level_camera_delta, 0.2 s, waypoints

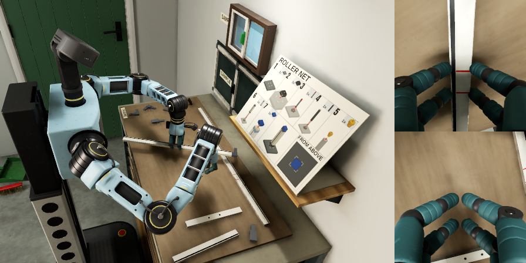R 70 795 838, -3 95 31, 100 0 9, 2, tips 19 -9 131, 19 10 131, -19 9 131, -19 -10 131. L -47 860 1049, 0 100 0, -14 0 -99, 19, tips 19 18 129, 19 -17 129, -19 -17 130, -19 18 130. Base. Camera 937, 3 60 80, 100 -6 0

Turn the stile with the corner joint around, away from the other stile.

R500500500502501500501t500500500i500500500m500501501r500500500 L491500494499543500485t500488496i500519492m500520492r500480492 B500500500
